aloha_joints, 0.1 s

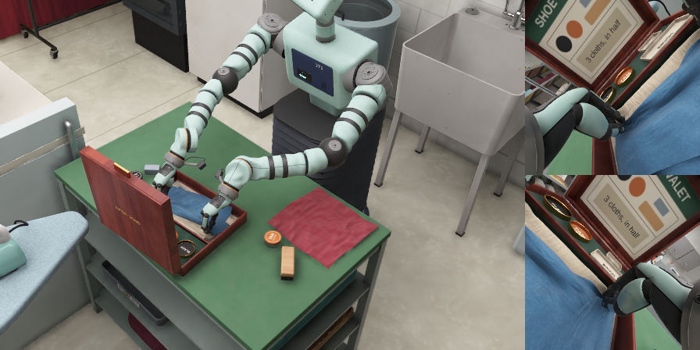R joints 94 10 -75 19 67 -40 51, 790 -37 834, 24 2 -97, 97 9 24, 1, tips 11 31 103, 16 41 105, 3 49 104. L joints 78 32 -54 56 46 -63 71, 768 158 833, 23 3 -97, -97 -9 -24, 0, tips 13 -29 104, 21 -38 104, 4 -45 104. Torso joints 171. Base. Camera 1519 1047 2100, -55 -50 -67, -70 72 4
[1.367, 0.558, -0.944, 0.974, 0.799, -1.097, 1.241, 0.00, 0.013, -0.029, 0.104, 0.021, -0.038, 0.104, 0.004, -0.045, 0.104, 1.641, 0.183, -1.317, 0.336, 1.167, -0.699, 0.889, 0.02, 0.011, 0.031, 0.103, 0.016, 0.041, 0.105, 0.003, 0.049, 0.104, 0.171, 0.000, 0.000, 0.000]

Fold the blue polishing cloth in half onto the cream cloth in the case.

[1.367, 0.558, -0.944, 0.975, 0.800, -1.099, 1.241, 0.00, 0.013, -0.030, 0.104, 0.018, -0.043, 0.105, 0.004, -0.057, 0.107, 1.639, 0.195, -1.322, 0.361, 1.158, -0.706, 0.910, 0.02, 0.013, 0.028, 0.104, 0.018, 0.047, 0.106, 0.003, 0.060, 0.106, 0.171, 0.000, 0.000, 0.000]
